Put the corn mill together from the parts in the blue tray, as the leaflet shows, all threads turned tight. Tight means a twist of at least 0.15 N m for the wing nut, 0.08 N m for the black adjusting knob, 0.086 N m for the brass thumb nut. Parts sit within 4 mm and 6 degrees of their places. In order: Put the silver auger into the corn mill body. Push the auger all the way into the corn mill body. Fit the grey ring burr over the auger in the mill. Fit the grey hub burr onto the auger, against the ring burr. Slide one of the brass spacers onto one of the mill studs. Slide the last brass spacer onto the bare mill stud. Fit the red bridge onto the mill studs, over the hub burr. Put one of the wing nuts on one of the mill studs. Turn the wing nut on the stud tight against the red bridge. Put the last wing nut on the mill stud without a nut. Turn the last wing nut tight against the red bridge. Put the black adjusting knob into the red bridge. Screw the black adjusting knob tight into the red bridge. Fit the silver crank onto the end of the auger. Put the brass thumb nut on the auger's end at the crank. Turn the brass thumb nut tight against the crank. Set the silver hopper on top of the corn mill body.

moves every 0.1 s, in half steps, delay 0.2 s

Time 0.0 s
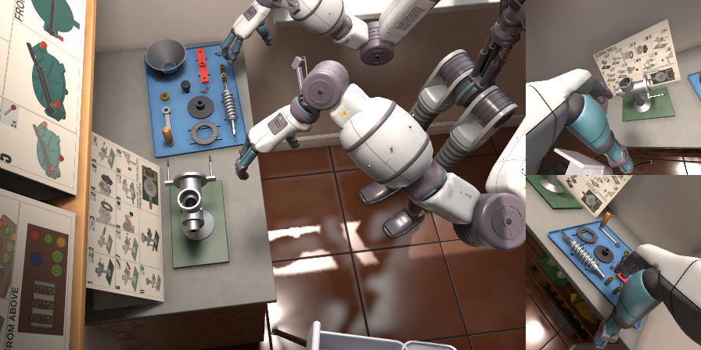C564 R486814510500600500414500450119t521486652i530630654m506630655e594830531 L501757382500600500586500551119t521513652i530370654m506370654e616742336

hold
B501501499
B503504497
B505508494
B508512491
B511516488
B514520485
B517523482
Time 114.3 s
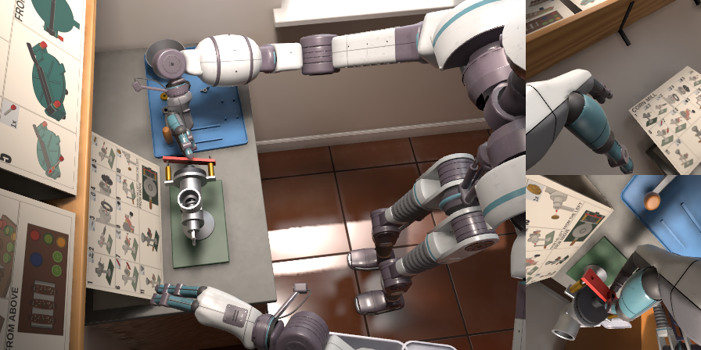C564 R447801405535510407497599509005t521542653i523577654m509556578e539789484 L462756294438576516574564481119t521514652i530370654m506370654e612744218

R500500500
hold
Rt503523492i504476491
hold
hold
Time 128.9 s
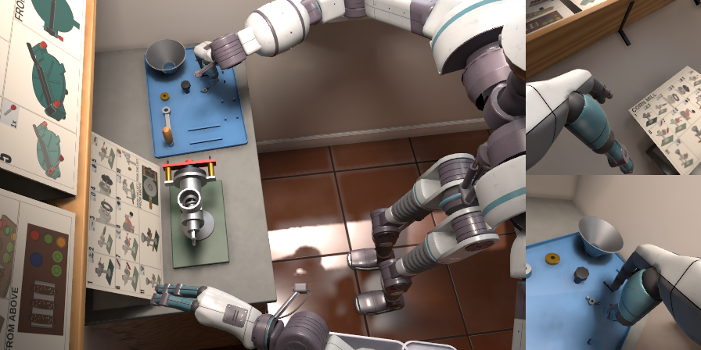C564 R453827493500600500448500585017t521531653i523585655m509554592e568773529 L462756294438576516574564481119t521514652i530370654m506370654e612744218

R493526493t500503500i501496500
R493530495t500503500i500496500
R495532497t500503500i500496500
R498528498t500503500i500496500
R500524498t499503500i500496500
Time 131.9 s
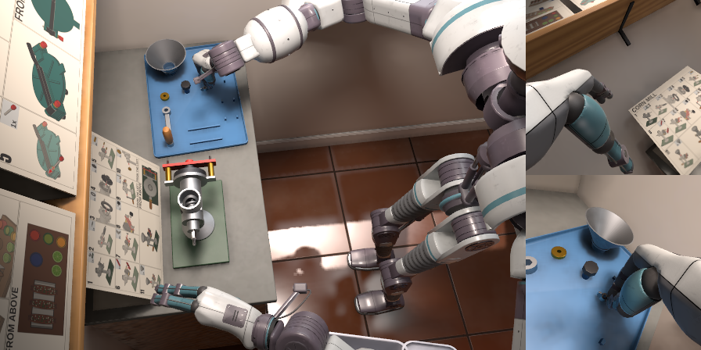C564 R451833491500600492447507584000t521549652i525565654m509555579e569774528 L462756294438576516574564481119t521514652i530370654m506370654e612744218

R496468486464492505500e522478525
R493470477462492505500e519486517
R489470467462492505500
R486468460462494505500
R487470453462494503500
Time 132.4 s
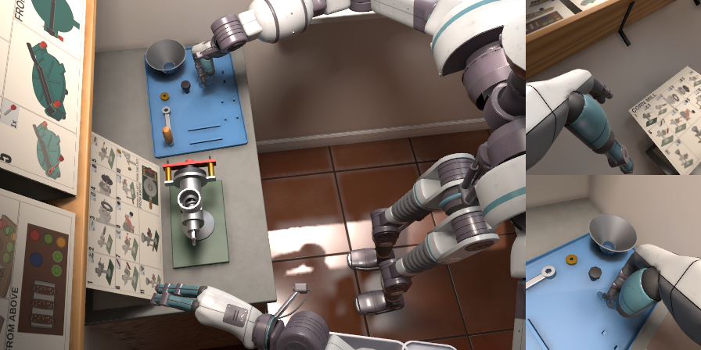C564 R450824485497593462441529575000t521549652i525565654m509555579e574770533 L462756294438576516574565481119t521514652i530370654m506370654e612744218

R484470448460492506500
R484470444460492506500
R483474438462492505500
R480478430462492505500
R477482423462492505500
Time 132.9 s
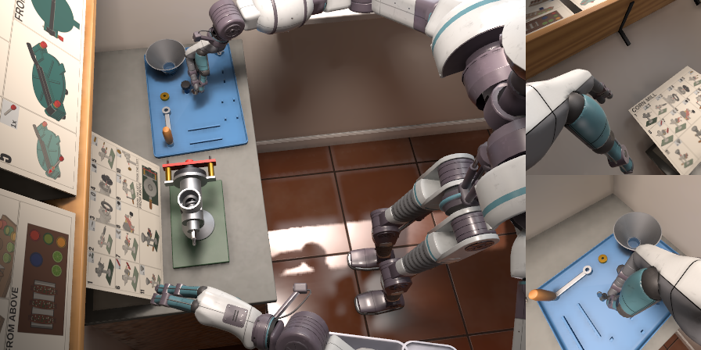C564 R446816472497577436435547560000t521549652i525565654m509555579e574774531 L462756294438576516574564481119t521514652i530370654m506370654e612744218

R476486417462494503500
R477488410462494505500
R475488411462494505500
R474490407462492505500
R474488403462492505500e473544441
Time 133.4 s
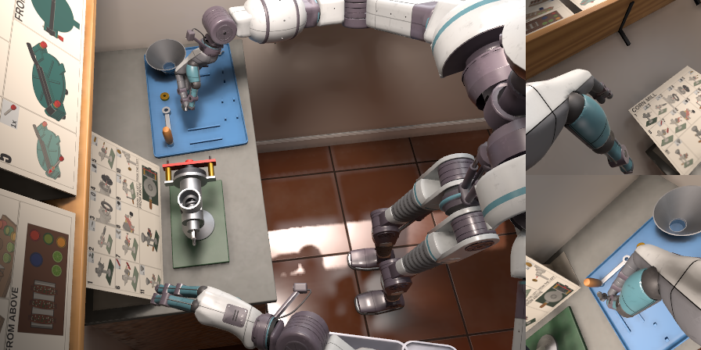C564 R440810447500548412429562534000t521549652i525565654m509555579e569785520 L462756294438576516574564481119t521514652i530370654m506370654e612744218

R476490402464494505500
R476490404468496505500
R483492410472496504500
R488494417476496503500
R494498434484498502500t506524490i504477489
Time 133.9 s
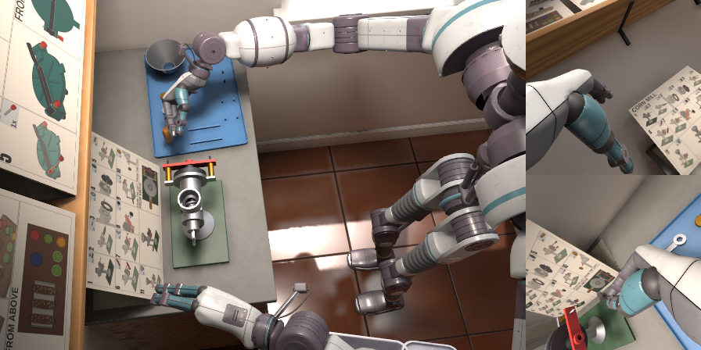C564 R434806424504522403425565512000t521549652i525565654m509555579e563796504 L462756294438577516574564481119t521514652i530370654m506370654e612744218

R499498450490498501500
R501498467494500501500
R501500480
hold
R502500498
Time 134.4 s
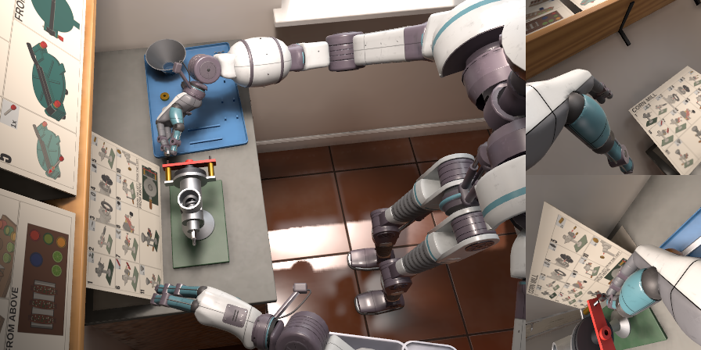C564 R434805410506511401424565503000t522549652i528565654m509555579e561801496 L462756294438576516574564481119t521514652i530370654m506370654e612744218

hold
hold
hold
R500500498501500496500
R501500496501502494500
R501500494503504492500t506524490i502476489
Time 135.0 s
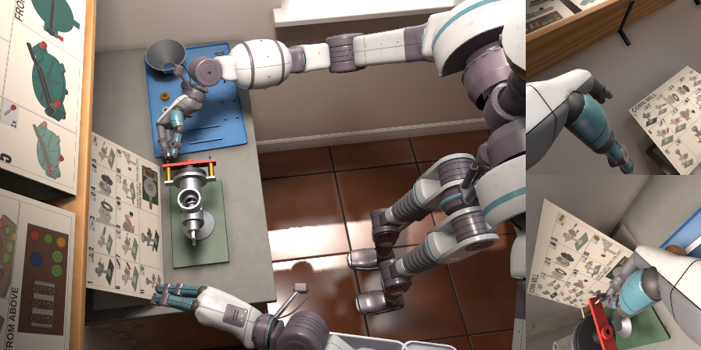C564 R434805409506512401425566503000t522549652i528565654m509555579e561801496 L462756294438576516574564481119t521514652i530370654m506370654e612744218

R503502493503504490500
R503500493
R503502493501500496500
R501502494
R499500494
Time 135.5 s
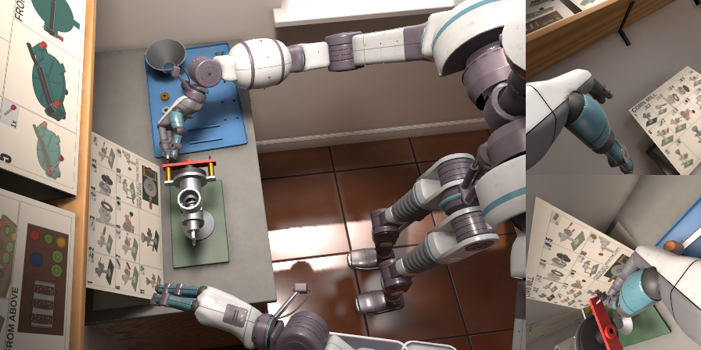C564 R434805408504512401429570506000t521549652i525566654m509555579e560800497 L462756294438576516574564481119t521514652i530370654m506370654e612744218

R501500492
R501500490
R500500500
hold
hold
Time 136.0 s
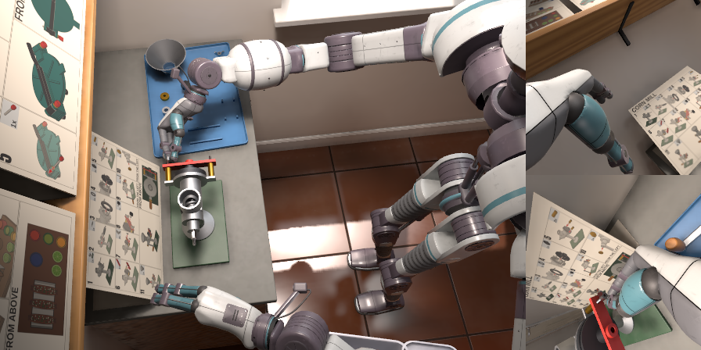C564 R434805407504513401430571506000t521549652i525566654m509555579e560800496 L462756294438576516574564481119t521514652i530370654m506370654e612744218

hold
hold
hold
hold
R500498500505498503500
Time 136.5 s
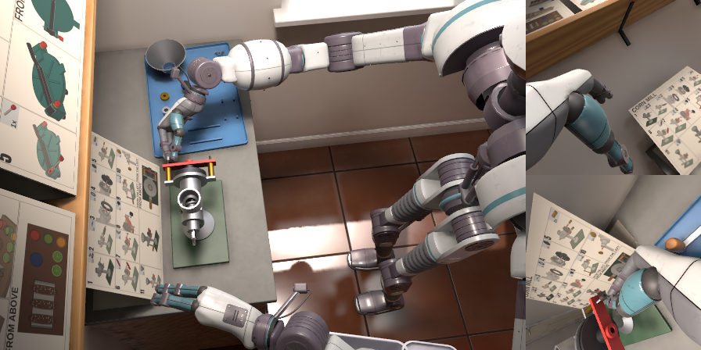C564 R434805407504513401430571506000t521549652i525566654m509555579e560800496 L462756294438576516574564481119t521514652i530370654m506370654e612744218

R500496502509496505500
R498494502513494506500
R498494500513494506500
R500494498511496504500
R501498496
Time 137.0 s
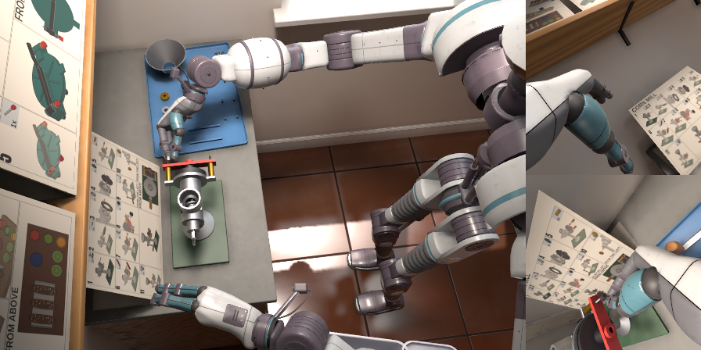C564 R434805407507521402427567509000t521549652i525566654m509555579e558798497 L462756294438576516574564481119t521514652i530370654m506370654e612744218

R501500492
R501500490
R500500500
hold
hold
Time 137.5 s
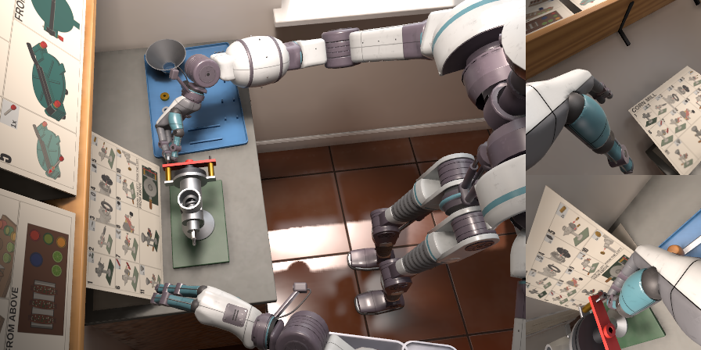C564 R434805407507523403426566510000t521549652i525566654m509555579e557797498 L462756294438576516574564481119t521514652i530370654m506370654e612744218

hold
hold
hold
hold
R500498500501500504500
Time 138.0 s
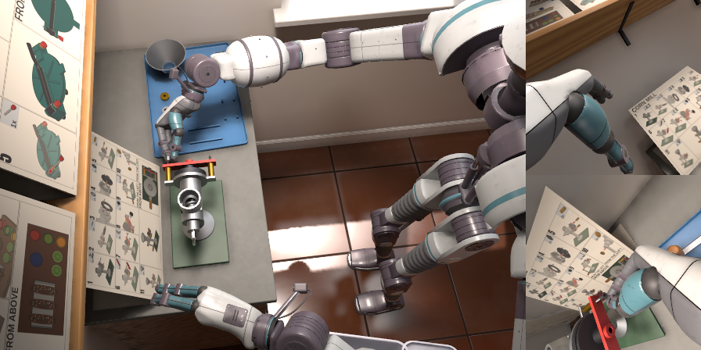C564 R434805407507523403426566510000t521549652i525566654m509555579e557797498 L462756294438576516574564481119t521514652i530370654m506370654e612744218

R500498500499500506500
R500498500499500506500
R502498498501502506500
R501498496501502504500
R501500496
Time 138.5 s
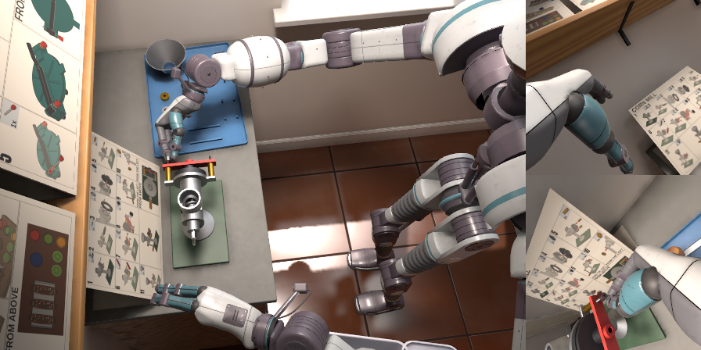C564 R434804407506523403423563510000t521549652i525566654m509555579e559798498 L462756294438576516574564481119t521514652i530370654m506370654e612744218

R501500494
R501500492
R501500490
R503500490
R503500490
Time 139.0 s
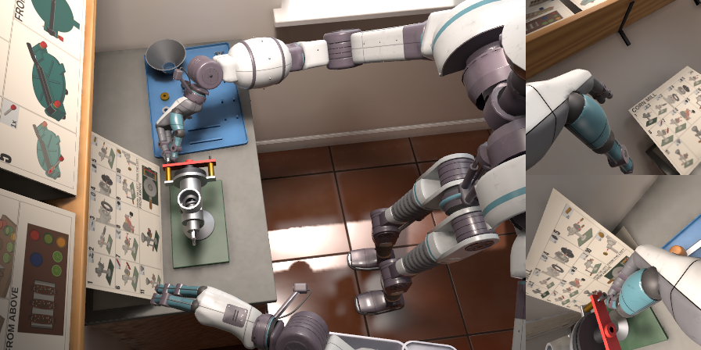C564 R434804405505523403423563511000t521549652i525566654m509555579e559798497 L462756294438576516574564481119t521514652i530370654m506370654e612744218

R503500490
R501498490
R501498492
R500500500t507523491i505476489
hold
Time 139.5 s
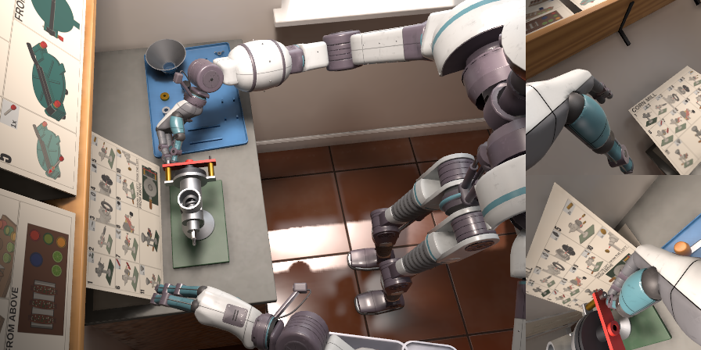C564 R435804404505523403423563511000t522549652i525566655m509555579e559799497 L462756294438576516574564481119t521514652i530370654m506370654e612744218

R500498500
hold
hold
hold
R500498498501500494500
R500496498503500479500
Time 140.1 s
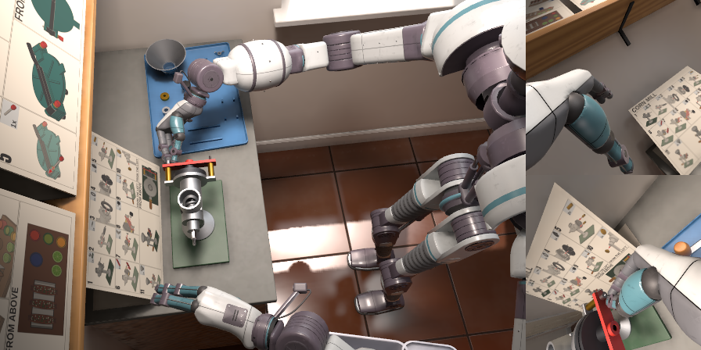C564 R435805404505523403423563511000t522549652i525566655m509555579e559799497 L462756294438576516574564481119t521514652i530370654m506370654e612744218

R502496498503500467500
R502496498505500463500
R502496498505500463500
R502494498506500461500
R502496498505498467500
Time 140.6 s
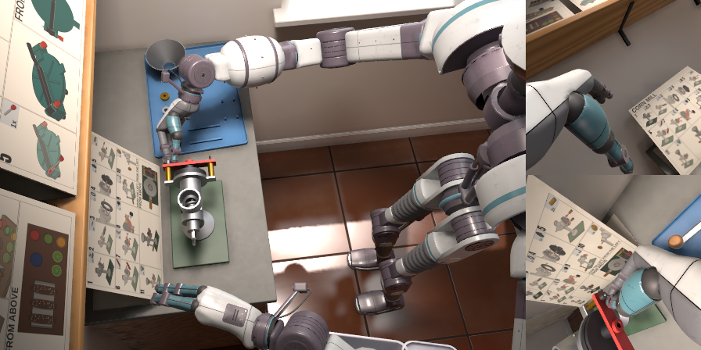C564 R435804404511523403442580513000t522549652i525566655m509555579e551793496 L462756294438576516574564481119t521514652i530370654m506370654e612744218

R500498498503498481500
hold
hold
R500498500
R498500502
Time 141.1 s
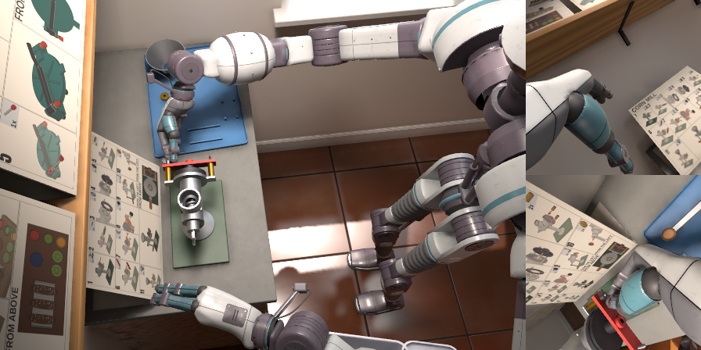C564 R436803404515523404455588514000t522549652i525566655m509555579e546790494 L462756294438576516574564481119t521514652i530370654m506370654e612744218

R499500504
R499500506
hold
hold
R499498506501500494500t505518493i504481492
R499498506501500490500t502506498i501494498
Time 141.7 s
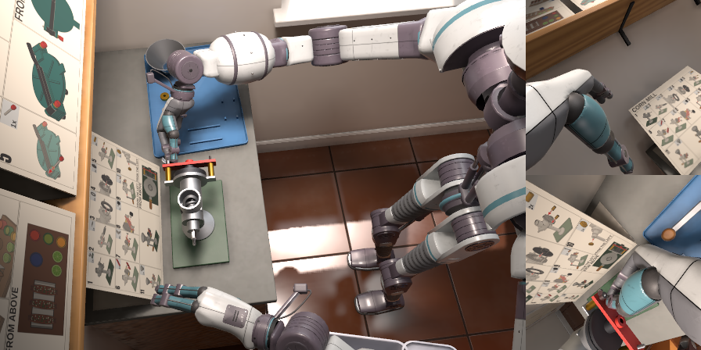C564 R436803404516524404454588514000t522549652i525566655m509555579e546790494 L462756294438576516574564481119t521514652i530370654m506370654e612744218

R498498514502500498500t500499500i499500500
R495498523499500508500i498500500
R500492528494502511500t500499500i499500499
R506482525485502510500t500499500i500500499
R510466513475500512500t499495500i499506500m500500502
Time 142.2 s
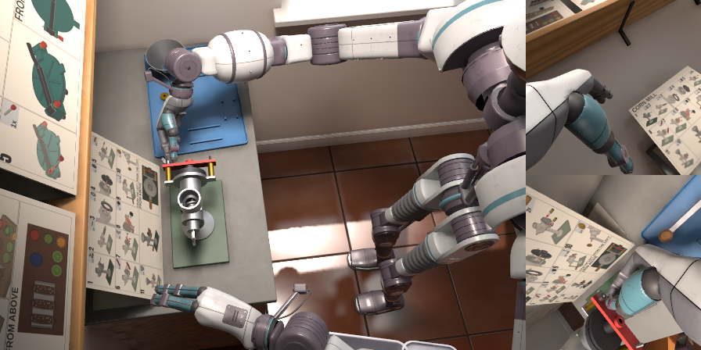C564 R435802408515522404454588513000t522548652i525567655m509555579e547790495 L462756294438576516574564481119t521514652i530370654m506370654e612744218

R514458502470500515500t500491501i499510501m500499509
R515460490472502514500t500488501i499512501m500499506
R514468482477502511500t500488501i499511500m500497506
R509482476487500506500t500490500i499509500m500498505
R503494477494500503500t500495500m500499504
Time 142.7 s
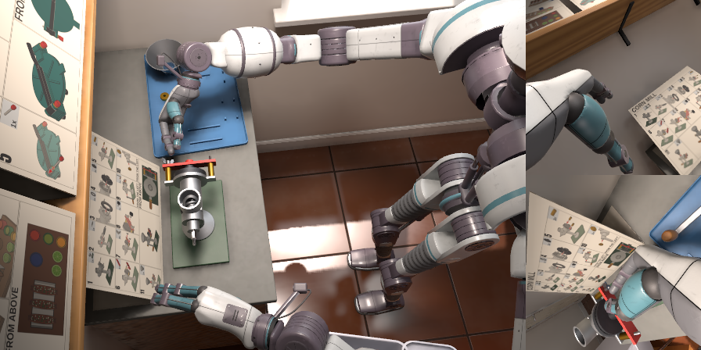C564 R438792407513503401444583495011t522535653i524580655m509554586e555796496 L462756294438576516574564481119t521514652i530370654m506370654e612744218

R494496485i499503500
R485498492m500501502
R475506498m500501502
R471516496m500501502
R477528495m500501501
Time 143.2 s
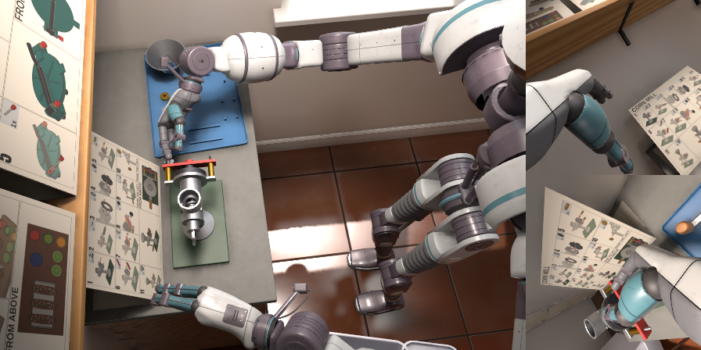C564 R436791404513500401443582493019t522530653i522586655m509553592e553797493 L462756294438576516574564481119t521514652i530370654m506370654e612744218

R488534498
R506538501i500503500
R522532501i499504500
R535516503i499504500
R539500504i499502500
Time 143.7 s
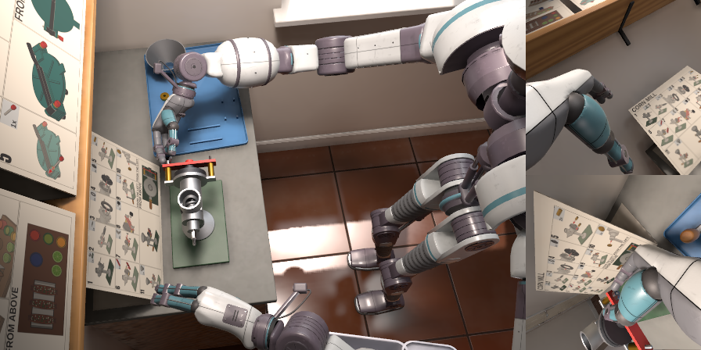C564 R434799404513500401443582493019t522530653i523585655m509554593e554799491 L462756294438577516574564481119t521514652i530370654m506370654e612744218

R533482505
R525472502
R508464499i500497500
R492464497i500496500
R475472498i500495500
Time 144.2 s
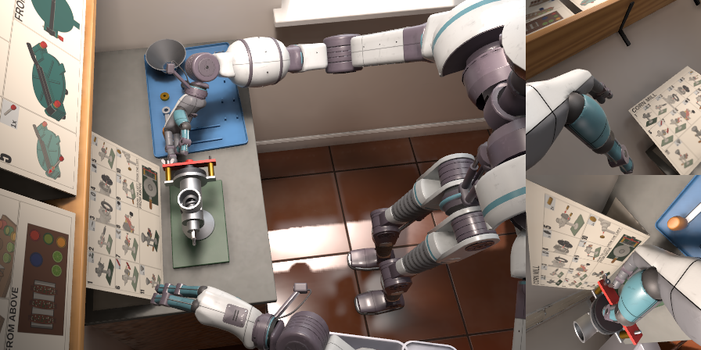C564 R442795404512501401443582493021t522530653i522590655m509554593e558800495 L462756294438576516574565481119t521514652i530370654m506370654e612744218

R467484497
R465502495i500497500
R467518495
R479532495
R493536497i499503500
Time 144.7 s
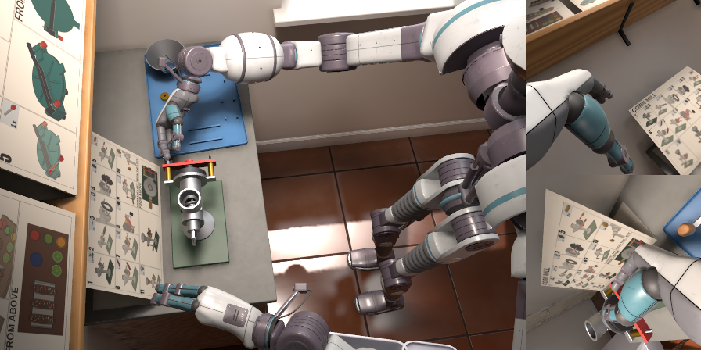C564 R434793404513500401443582493018t522530653i523583655m509554593e552797491 L462756294438576516574564481119t521514652i530370654m506370654e612744218

R512536500i499504500
R527530502i499506500
R538516500i499506501
R540498500i499504500
R531478504i499501500
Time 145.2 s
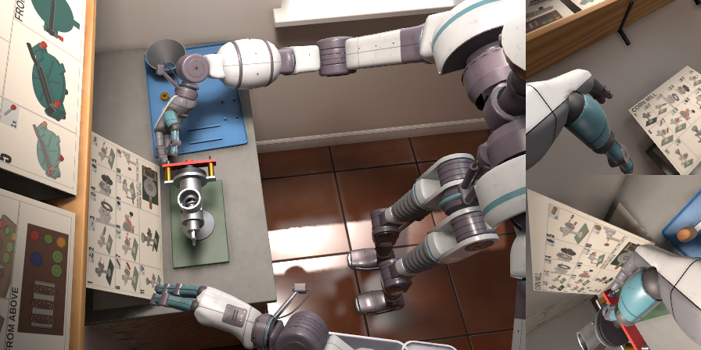C564 R436800404512500401443582493019t522530653i523586655m509554593e556800492 L462756294438577516574564481119t521514652i530370654m506370654e612744218

R521470503e507490521
R502464500i500497500
R488466498
R473476496i500495500
R465488495i500496499
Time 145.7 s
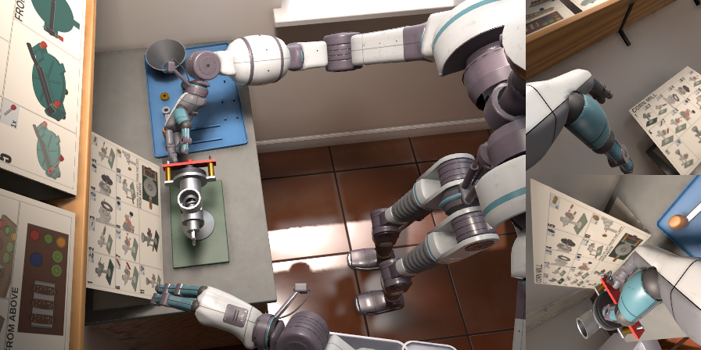C564 R441793404513501401443582493021t522530653i522589655m509554593e557798495 L462756294438576516574565481119t521514652i530370654m506370654e612744218

R465506495i500497499
R471524494
R483534496
R498536498i499503501
R516534502i499504501
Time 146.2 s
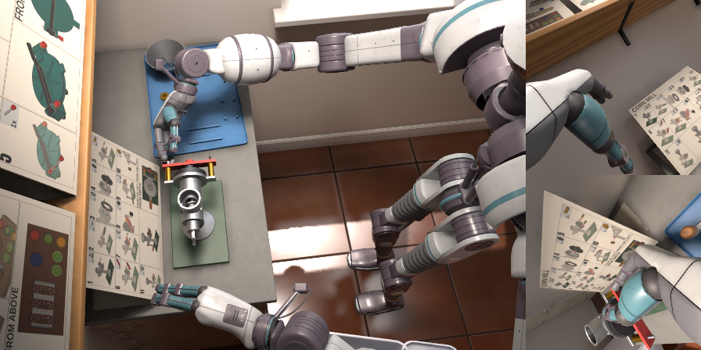C564 R433794403513500401443582493018t522530653i523583654m509554593e551797491 L462756294438577516574564481119t521514652i530370654m506370654e612744218

R531528502i499505501
R539510502i499505501
R537490503i499502500
R529474504i499500500
R516468502
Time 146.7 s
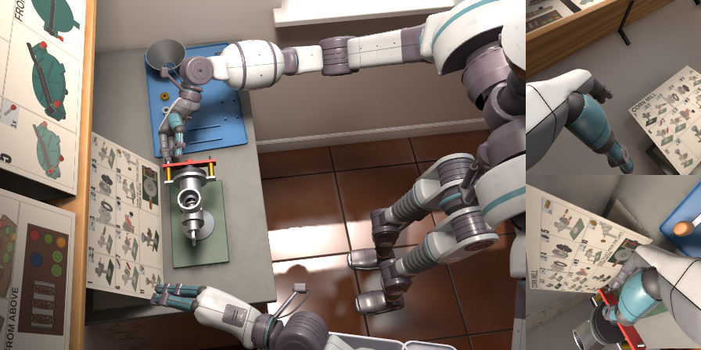C564 R439800404512500401443582493021t522530653i522589655m509554593e558800494 L462756294438576516574564481119t521514652i530370654m506370654e612744218

R498464500i500496500
R481468497
R469480496i500495499
R465494495i500496499
R467512495i500498499
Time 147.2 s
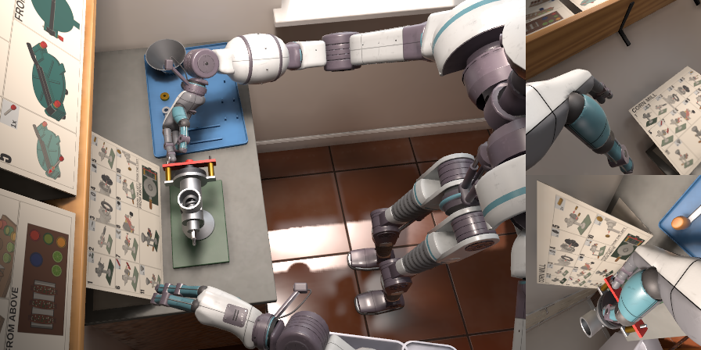C564 R438791404512500401443582493019t522530653i522586655m509554593e555797494 L462755294437576516574565481119t521514652i530370654m506370654e612744218

R473526494
R487534496i499502500
R504536499
R520532501i499504501
R533524501i499505501
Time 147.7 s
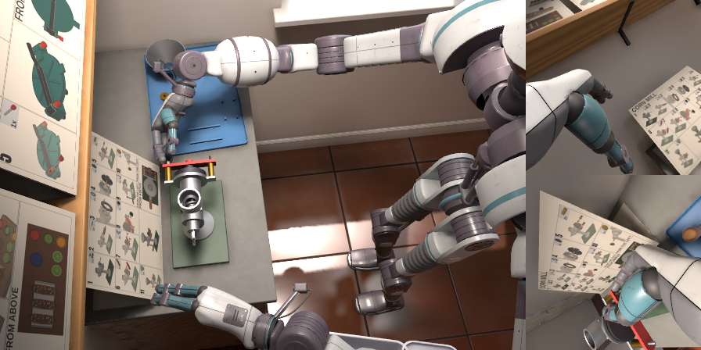C564 R433797403513500401443582493017t522530653i523582654m509554593e552798490 L462756294438576516574564481119t521514652i530370654m506370654e612744218

R539504502i499505501
R537486503
R527472502i499500500
R512466500i500498500
R494464499i500497500
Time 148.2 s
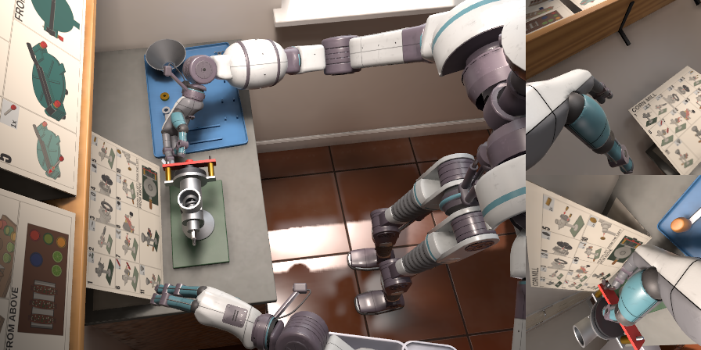C564 R441798404512501401443582493021t522530653i522590655m509554593e559800494 L462756294437576516574565481119t521514652i530370654m506370654e612744218

R479470497i500495500
R473482496
R473494496i500496499
R477504495
R483510496
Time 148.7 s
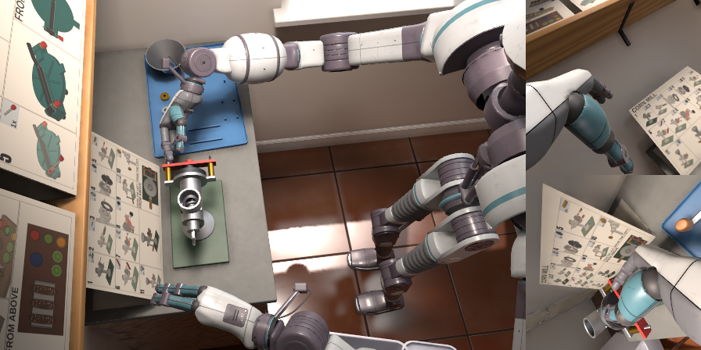C564 R437791403513500401443582493018t522530653i523585655m509554593e554797493 L462756294438576516574565481119t521514652i530370654m506370654e612744218

R488510498i499502500
R492508499i499503501
R494506499i499505501
hold
Ri499506501
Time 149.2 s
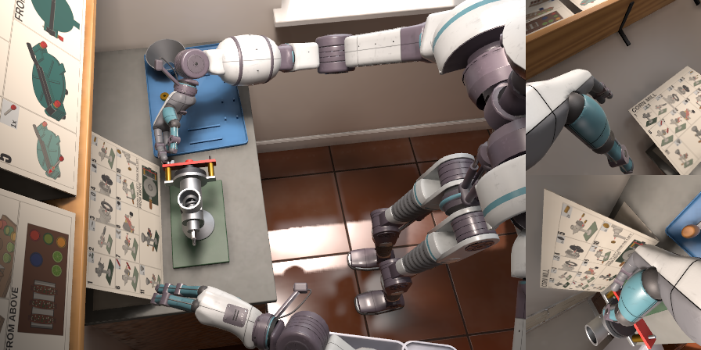C564 R434793403513500401443582493017t522530653i523582654m509554593e552797491 L462756294438576516574564481119t521514652i530370654m506370654e612744218

Ri498507501
Ri498508501
R498506498i498508500
R494512499i498508500
R494514499i498508500
